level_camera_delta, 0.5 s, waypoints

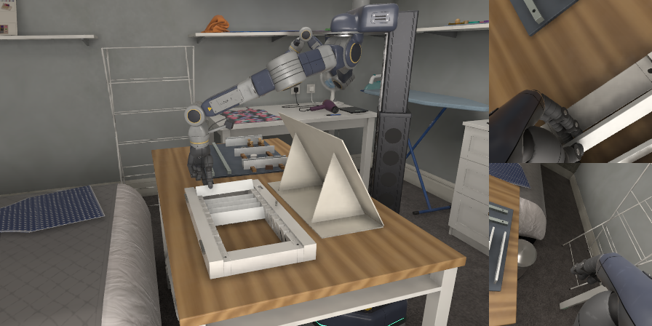R 190 163 1901, 0 100 0, -96 0 29, 96, tips 15 -12 123, 21 106 124, 4 106 125, -13 107 122, -28 104 102. L -123 432 1086, 20 83 -53, 24 -56 -79, 2, tips 16 -37 124, 24 -54 125, 7 -54 125, -10 -43 56, -22 -42 51. Base. Camera 490, -1 31 95, 100 2 0

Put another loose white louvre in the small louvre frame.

R501500500500500500500 L501505496500500500498t501490497i498506498m499505498r500500500l501501501 B500500500
